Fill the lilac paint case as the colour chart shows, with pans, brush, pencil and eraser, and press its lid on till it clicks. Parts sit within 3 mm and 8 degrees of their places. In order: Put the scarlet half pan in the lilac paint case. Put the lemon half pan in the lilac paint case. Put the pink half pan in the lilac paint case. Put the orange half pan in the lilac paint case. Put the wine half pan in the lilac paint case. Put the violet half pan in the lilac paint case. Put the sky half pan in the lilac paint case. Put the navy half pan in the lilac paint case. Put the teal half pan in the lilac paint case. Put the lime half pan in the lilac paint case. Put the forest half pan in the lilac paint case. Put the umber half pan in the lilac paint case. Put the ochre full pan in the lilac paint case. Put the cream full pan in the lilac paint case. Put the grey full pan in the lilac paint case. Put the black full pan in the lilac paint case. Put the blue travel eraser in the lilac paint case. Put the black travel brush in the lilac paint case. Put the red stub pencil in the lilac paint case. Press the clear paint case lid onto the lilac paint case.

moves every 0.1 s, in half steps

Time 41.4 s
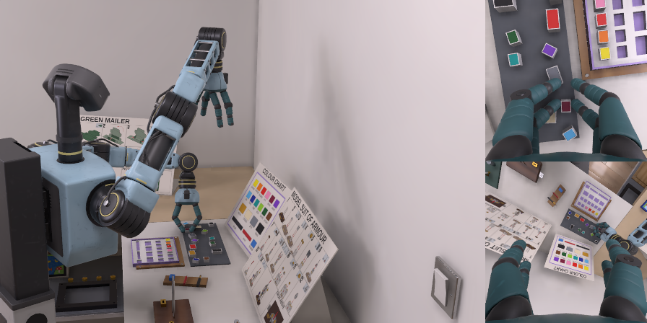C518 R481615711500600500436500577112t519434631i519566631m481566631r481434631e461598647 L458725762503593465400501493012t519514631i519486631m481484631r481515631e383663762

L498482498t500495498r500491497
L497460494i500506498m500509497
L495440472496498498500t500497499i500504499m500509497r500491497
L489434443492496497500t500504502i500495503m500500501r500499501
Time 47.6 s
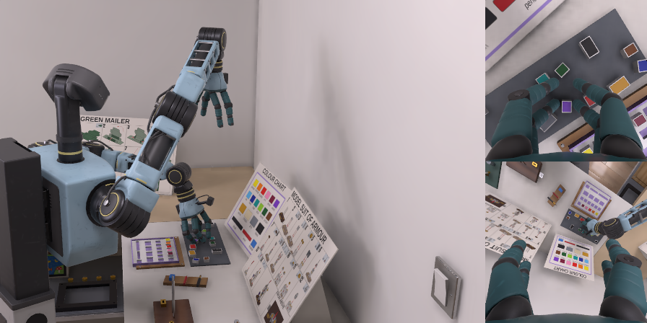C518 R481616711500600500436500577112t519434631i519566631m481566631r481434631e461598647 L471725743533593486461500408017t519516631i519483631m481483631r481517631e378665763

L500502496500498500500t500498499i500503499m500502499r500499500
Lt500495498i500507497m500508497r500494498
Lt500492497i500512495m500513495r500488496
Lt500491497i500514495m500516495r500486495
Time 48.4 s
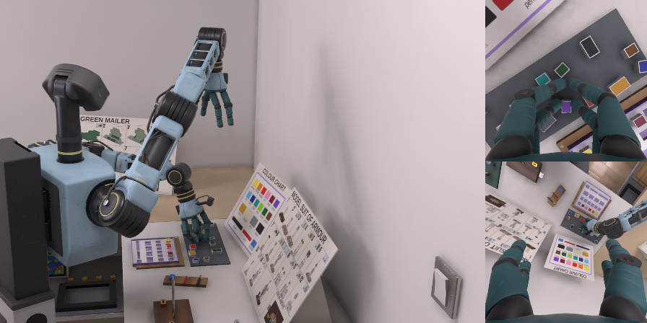C518 R481616711500600500436500577112t519434631i519566631m481566631r481434631e461598647 L471725743533593486462500407005t519512631i519490630m481485631r481515631e378665763

L490442483500514496500e495476507
L480434462499530492500e481476510
L461448429499556486500r500497500e467484511
L442468397494582480500m500502500
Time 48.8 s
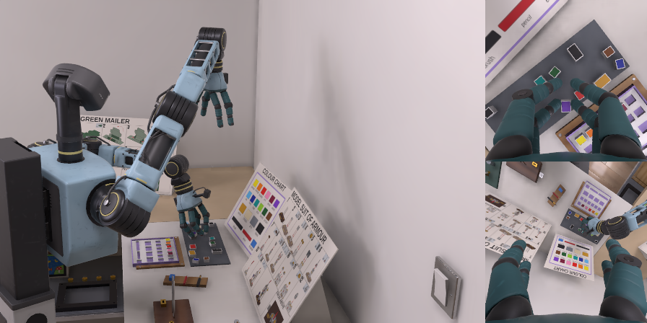C518 R481616711500600500436500577112t519434631i519566631m481566631r481434631e461598647 L469716739534592482451501413011t519513631i519486631m481485632r481515632e375661765

L428484374490604477500r500497499
L419494363484616475500m500503500
L423500371482612478500m500503499
L433508388480598482500m500504499r500497499
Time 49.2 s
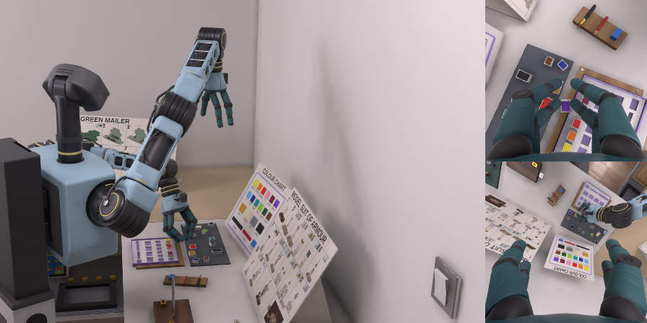C518 R481616711500600500436500577112t519434631i519566631m481566631r481434631e461598648 L459714722530588462417505445011t519513631i519486631m481485632r481514632e369664765

L452524418485570487500m500504498
L469536447489544493500m500504498
L483532471494524497500m500504498
L493520487m500504498r500496498
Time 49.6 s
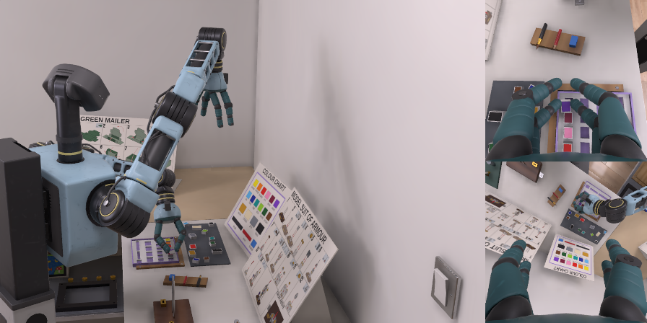C518 R481616711500600500436500577112t519434631i519566631m481566631r481434631e461598648 L451718709519582446403509479011t519513631i519486631m481485631r481514632e369668764

hold
Lm500505499
hold
hold
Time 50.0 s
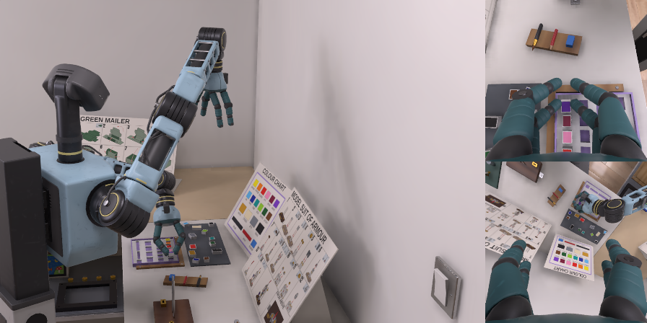C518 R481616711500600500436500577112t519434631i519566631m481566631r481434631e461598648 L451720709518582445402509482011t519513631i519486631m481486631r481514631e369669764

Lm500505498
hold
Lm500505498
Lm500505498r500495498
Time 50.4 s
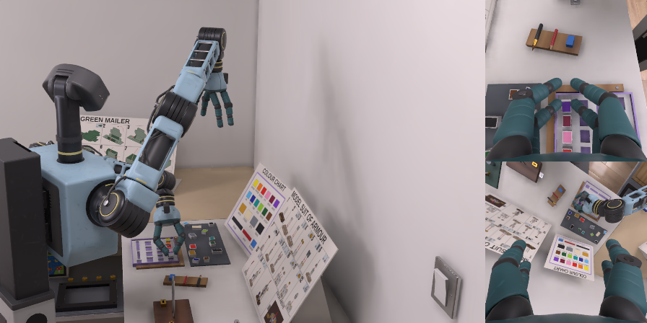C518 R481616711500600500436500577112t519434631i519566631m481566631r481434631e461598648 L451720709518582445402509481011t519513631i519486631m481486631r481515631e369669764

hold
Lr500494498
L500500498
L500508500500502500500
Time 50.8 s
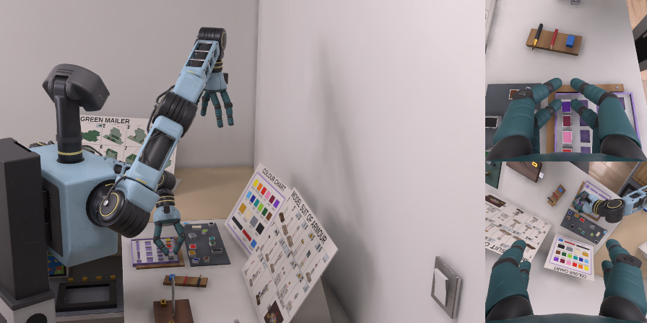C518 R481616711500600500436500577112t519434631i519566631m481566631r481434631e461598648 L451720709518582445402509481011t519513631i519486631m481486631r481514631e369669764

L500514500500504500500
L500518500m500506498
L500516498500504500500e506500499
L498512498r500493499
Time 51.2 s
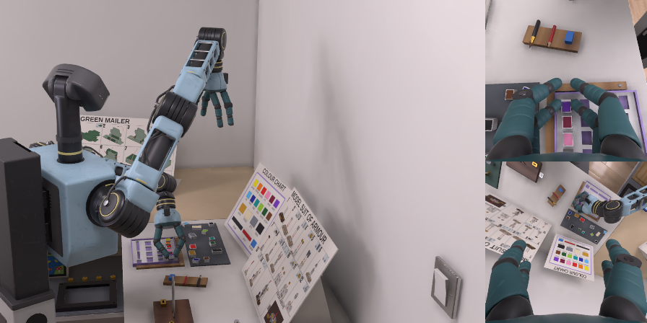C518 R481616711500600500436500577112t519434631i519566631m481566631r481434631e461598648 L451722709517582445402509483011t519513631i519486631m481486631r481514631e370670763

L496506498
L494502501r500493498
L496500502
hold
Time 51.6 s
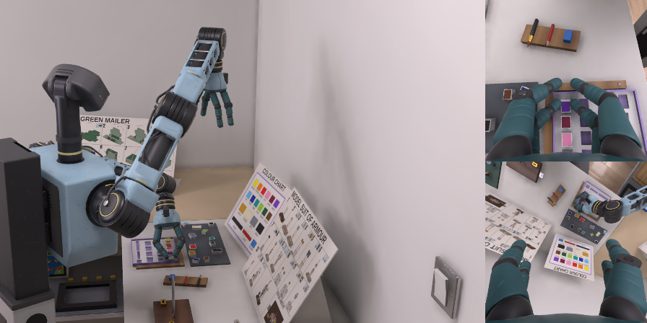C518 R481616711500600500436500577112t519434631i519566631m481566631r481434631e461599648 L450723709516582445402509484011t519513631i519486631m481485631r481513631e369669764

Lt500506500i500495500m500501498r500500498
Li500494500m500499498r500502498
Lt500505500m500499498r500503498
Lm500498499r500503499
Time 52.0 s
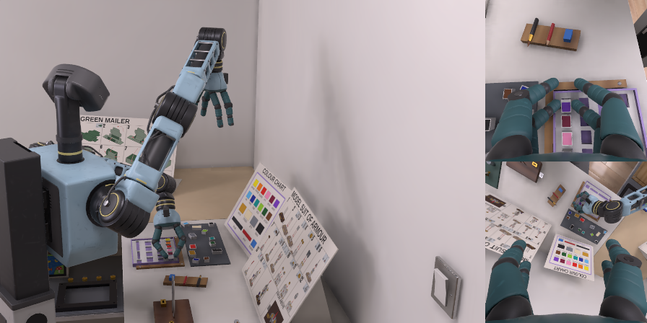C518 R481616711500600500436500577112t519434631i519566631m481566631r481434631e461599648 L450723709516582445402509484022t519519631i519481632m481484630r481516630e369669764

L498496498m500497500r500503500
L498478500m500497501r500503501
L499460506502504500500
L501450532504516502500m500498501r500502501
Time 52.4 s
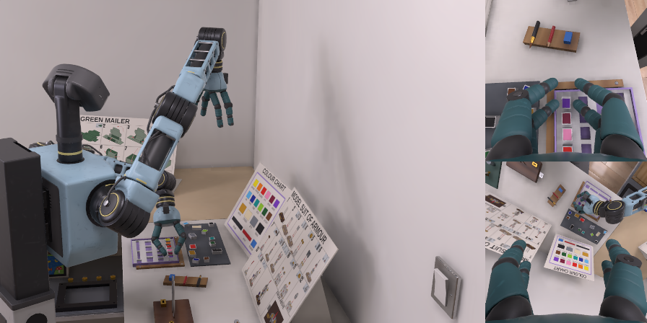C518 R481616711500600500436500577112t519434631i519566631m481566631r481434631e461599648 L450720710516582445402509485023t519520631i519480632m481481630r481519630e369668764

L504452562506532503500
L506466608513552505500
L508480646516570504500
L508490672520582504500
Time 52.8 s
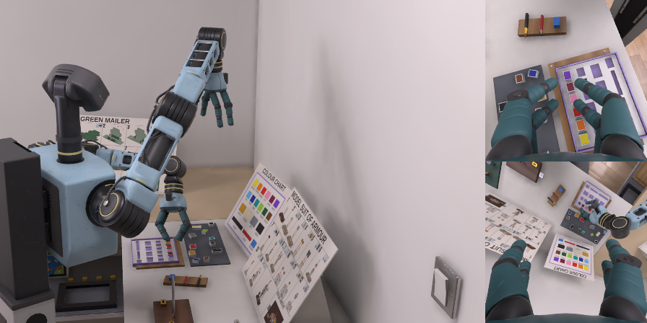C518 R481616711500600500436500577112t519434631i519566631m481566631r481434631e461599648 L451715727500585448401507512023t519520631i519480632m481480631r481520631e373665764

L507496684520590504500
L506498688522592502500e596464473
L506500688524592498500e601460468
L505502678524586496500
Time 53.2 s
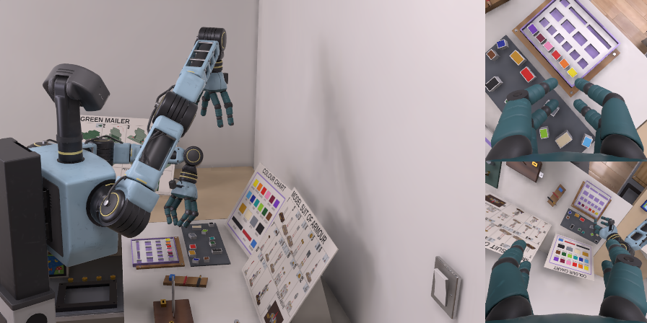C518 R481616711500600500436500577112t519434631i519566631m481566631r481434631e461598647 L452715756479590462417504556023t519520631i519480631m481480631r481520631e387660761

L503508658522576494500
L499522617516556496500
L497534575512536497500
L497532536508520499500
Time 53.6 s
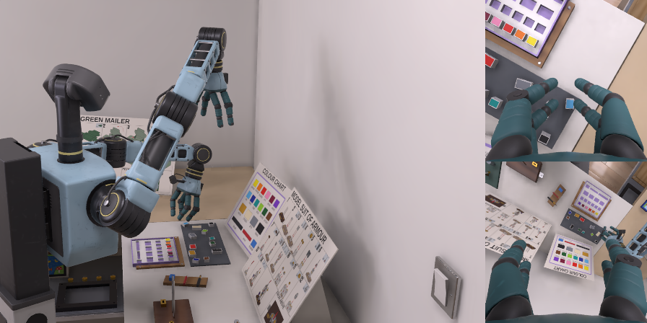C518 R481616711500600500436500577112t519434631i519566631m481566631r481434631e461598647 L452718774472593474436502577023t519520631i519480631m481480631r481520631e398658756

hold
hold
hold
hold
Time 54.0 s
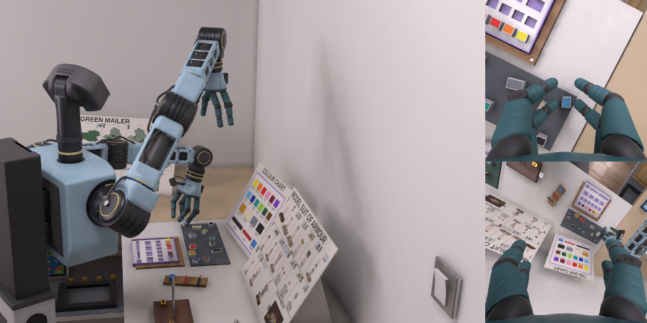C518 R481616711500600500436500577112t519434631i519566631m481566631r481434631e461598647 L452721776471593478439500579023t519520631i519480632m481480631r481520631e399659754

hold
L496512498502500500500
L494522499502502500500
L494528499
L496524498t500495500i500506500m500504501r500496501
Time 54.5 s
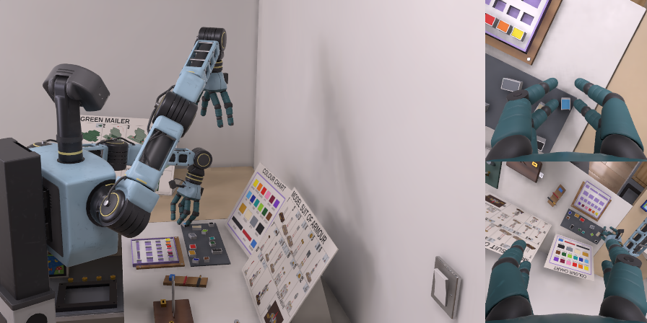C518 R481616711500600500436500577112t519434631i519566631m481566631r481434631e461598647 L452723776471593478440500580023t519520631i519480631m481480631r481520631e399660754

hold
Lt500495500m500505500r500495500
Lt500498499i500504499m500504499r500496499
L498500496t500495498i500508497m500509497r500491497
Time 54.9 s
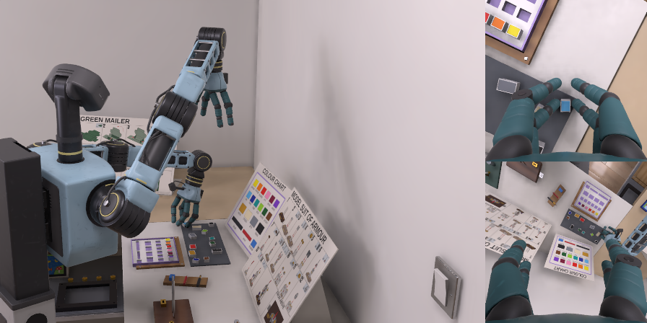C518 R481615711500600500436500577112t519434631i519566631m481566631r481434631e461598647 L452725776471593479440500580012t519515631i519486631m481483632r481517632e400661754

L498480496t500499500i500500499m500504499r500496499
L497458492500498500500i500498501
L490440477498484502500i500497501m500501501r500496500
L482436456492466503500
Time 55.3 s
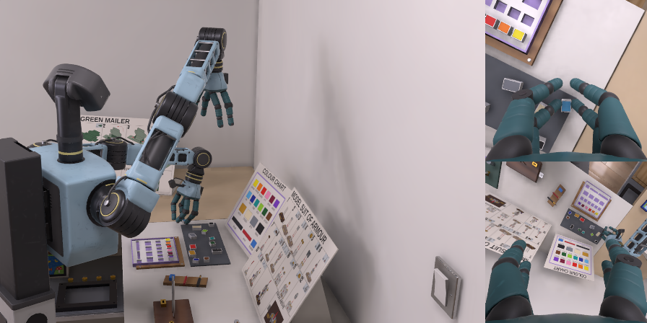C518 R481616711500600500436500577112t519434631i519566631m481566631r481434631e461598647 L451721776472593478439500579010t519513631i519487631m481485631r481515631e398659756

L467450423486434505500e418496544
L454470392478408506500r500496499e386510551
L441484369472386505500m500503499e348522551
L434490358466376503500e325526541
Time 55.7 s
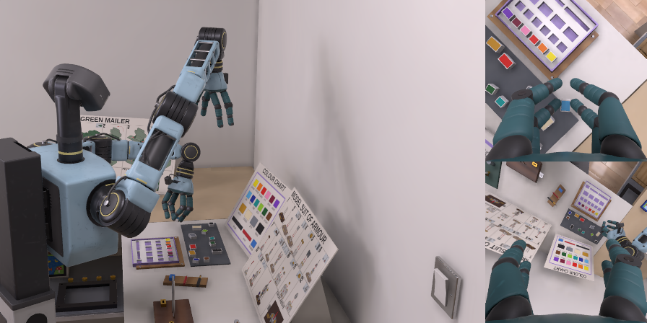C518 R481616711500600500436500577112t519434631i519566631m481566631r481434631e461598647 L446715762482591462413503549010t519513631i519487631m481485632r481514632e382659763

L437494363466380499500m500504498r500496498e322520525
L442502377470392497500
L457518408476422496500
L472532438484450498500m500504498
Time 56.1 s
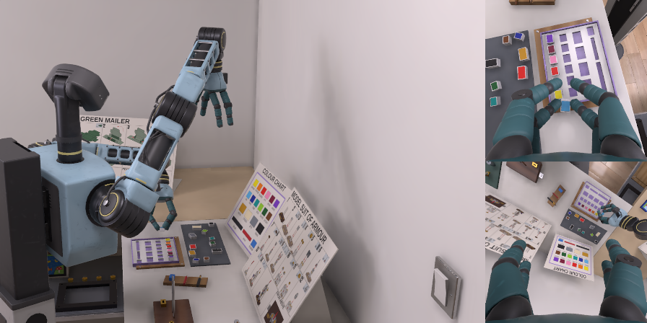C518 R480615711500600500436500577112t519434631i519566631m481566631r481434631e461598647 L438716743511585448401508493010t519513631i519487631m481485631r481514631e356662766

L487530467490474499500
L495520484494488499500m500505498
Lm500505499
L498502496
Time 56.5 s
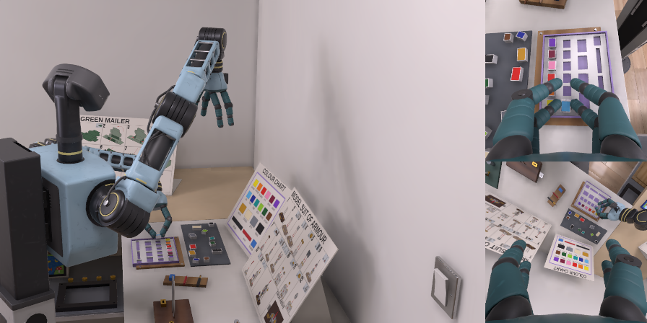C518 R481616711500600500436500577112t519434631i519566631m481566631r481434631e461598648 L437720739517582446402508481010t519513631i519487631m481485631r481514631e351663765

Lm500505499r500495498
hold
Lm500506498
hold
hold
